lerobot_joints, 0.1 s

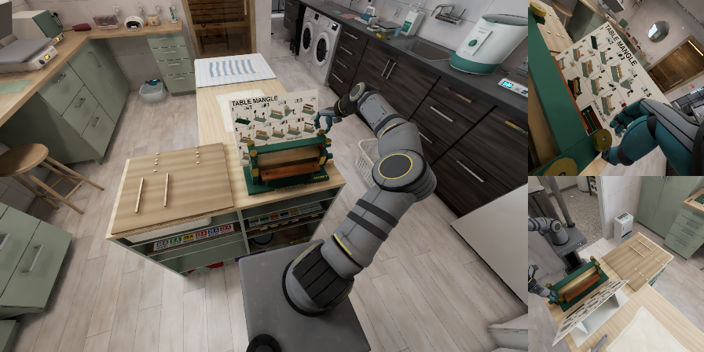R joints 67 50 62 66 -19 56 -41, 563 -231 211, 0 0 -100, 94 34 0, 29, tips 7 17 104, 18 59 105, 3 59 105. Torso joints 580. Base. Head -13 52. Camera 14 140 685, 60 -14 -79, -23 -97 0
{"j1.pos": 67.2, "j2.pos": 50.1, "j3.pos": 61.7, "j4.pos": 65.8, "j5.pos": -19.3, "j6.pos": 56.2, "j7.pos": -41.3, "grip.pos": 36, "thumb_x.pos": 7.2, "thumb_y.pos": 17.1, "thumb_z.pos": 104.1, "index_x.pos": 17.5, "index_y.pos": 59.4, "index_z.pos": 105.4, "middle_x.pos": 3.3, "middle_y.pos": 58.8, "middle_z.pos": 104.7, "t1.pos": 579.7, "forward.pos": 0.0, "left.pos": 0.0, "turn_left.pos": 0.0, "pan.pos": -13.1, "tilt.pos": 51.9}

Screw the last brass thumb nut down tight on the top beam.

{"j1.pos": 70.9, "j2.pos": 47.5, "j3.pos": 63.7, "j4.pos": 71.9, "j5.pos": -18.5, "j6.pos": 53.9, "j7.pos": -40.5, "grip.pos": 34, "thumb_x.pos": 13.2, "thumb_y.pos": 19.4, "thumb_z.pos": 104.4, "index_x.pos": 17.9, "index_y.pos": 59.3, "index_z.pos": 105.1, "middle_x.pos": 3.3, "middle_y.pos": 59.9, "middle_z.pos": 104.8, "t1.pos": 579.7, "forward.pos": 0.0, "left.pos": -0.3, "turn_left.pos": 0.0, "pan.pos": -13.2, "tilt.pos": 51.9}
